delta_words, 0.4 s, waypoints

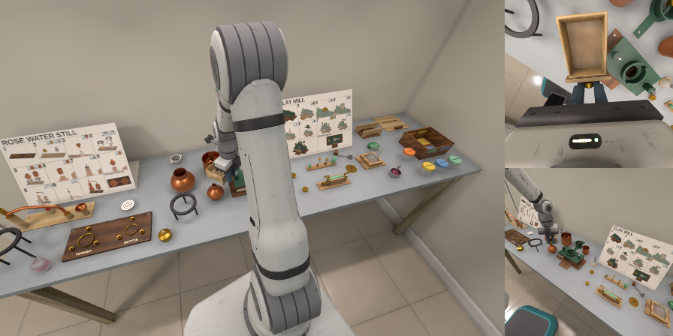R -82 627 548, 0 100 0, 49 0 87, 16. Base. Camera 790, 0 73 69, 100 0 0

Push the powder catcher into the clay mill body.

R right 97 down 3 near 35 cw 29 close 9 B500500500
